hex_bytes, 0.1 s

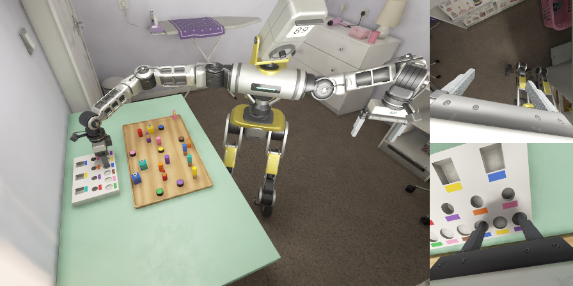R -459 744 708, 0 100 0, -39 0 92, 70. L 550 484 596, 0 100 0, -98 0 19, 110. Base. Camera 781, 2 67 74, 100 -3 0

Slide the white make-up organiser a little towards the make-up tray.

7D58338018008008005D6800800800800800800000800800800
